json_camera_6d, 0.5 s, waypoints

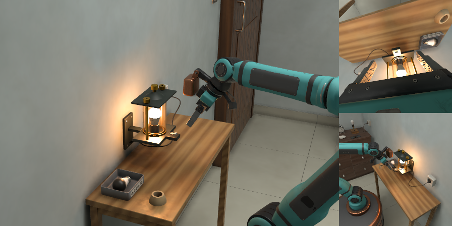R 95 12 1670, -47 70 53, -38 38 -84, 110. Camera 1662, 1 -91 -41
{"arm": {"position": [0.095, 0.012, 1.670], "rotation": [0.797, 0.598, -0.085, -0.377, 0.382, -0.844], "gripper": 0.110}}

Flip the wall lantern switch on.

{"done": true}
